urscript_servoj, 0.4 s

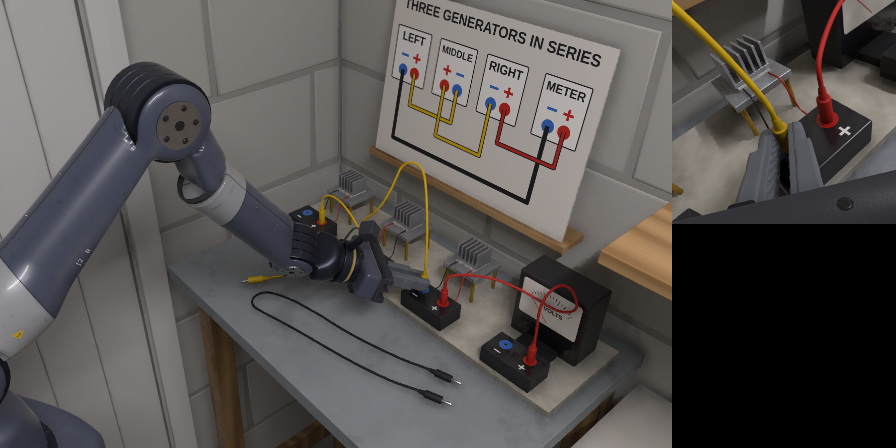R joints 31 59 83 -129 37 -31, 571 -424 63, 44 -80 -40, -88 -48 0, 10. Torso joints 526. Camera -298 -570 760, 79 26 -56, 32 -95 0
servoj([0.5358, 1.0283, 1.4483, -2.2489, 0.6415, -0.5471])
rq_move(231)
set_torso([0.526])

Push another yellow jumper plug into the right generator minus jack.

servoj([0.5365, 1.0545, 1.4431, -2.2650, 0.6468, -0.5237])
rq_move(255)
